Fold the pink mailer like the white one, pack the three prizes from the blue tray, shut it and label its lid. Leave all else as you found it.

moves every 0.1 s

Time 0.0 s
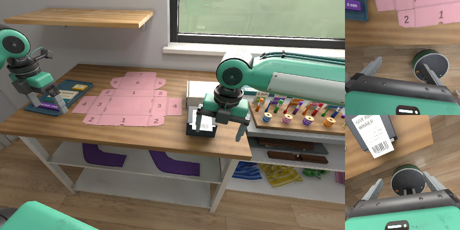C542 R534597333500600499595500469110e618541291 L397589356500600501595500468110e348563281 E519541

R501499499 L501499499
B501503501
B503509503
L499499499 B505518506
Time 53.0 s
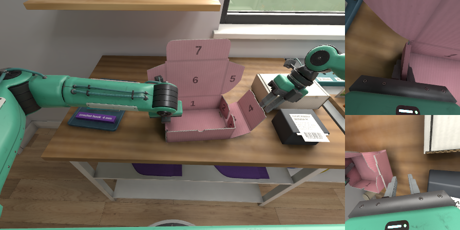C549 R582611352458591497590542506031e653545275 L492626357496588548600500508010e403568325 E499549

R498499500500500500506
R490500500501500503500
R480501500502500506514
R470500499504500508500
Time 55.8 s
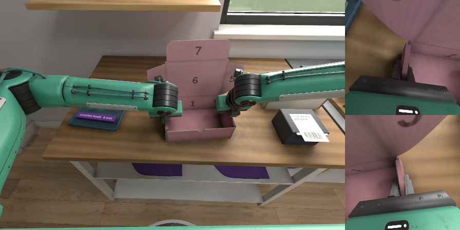C549 R550624360496589546600501507010e631538305 L492626358496588548600500508010e403568326 E499549

R502513500508500499500
R501514498502500500500
R501514498
hold
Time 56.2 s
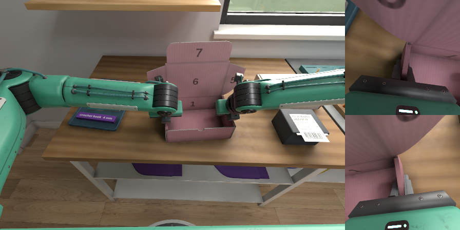C549 R550626360496587550600500507010e632541304 L493626357496588548600500508010e403568325 E499549

R501511498500501500507 L500507500503501500510
L500507500503501500507
R501510498 L500506499
hold
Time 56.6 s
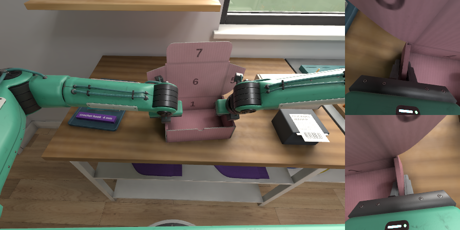C549 R550626360496587549600500507010e632541304 L493626357496588548600500507017e403568325 E499549

hold
hold
hold
hold
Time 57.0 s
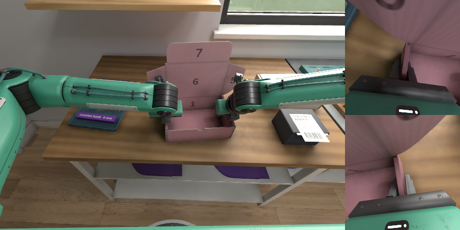C549 R550626360496588548600501507017e632541304 L493626357497588548600500507017e403568325 E499549

hold
R501491499502500499506 L499490499502501500506
R501472499503500499512e504487493 L498472500502501500514
R501449500503499500500e506475486 L497450500502501501500
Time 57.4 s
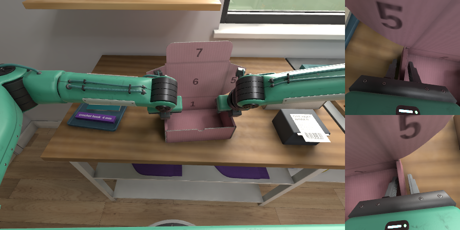C549 R550619359497587549600500508029e633538302 L492618357497587548600500506031e402565324 E499549

R503439498501496499496 L493443496500504501513
R509452496497485496500 L482459492493513503500
R515474495494475493496 L470482490487522505512
R518487496492471491500 L464495489484526505500
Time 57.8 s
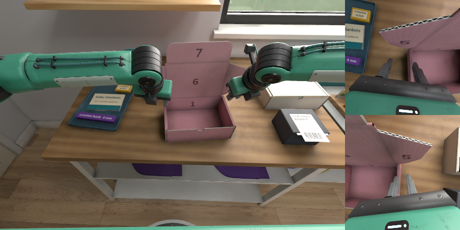C549 R555602358491590542594494533021e639530293 L483604354502593537598505483056e393556321 E499549

R518491495492470491495 L463498487484526505512
R518492494493469491500e509499487 L463499486484526506500
R520491493493469491496 L463499487484526506511
R520491493492470491500 L462500492486527506500
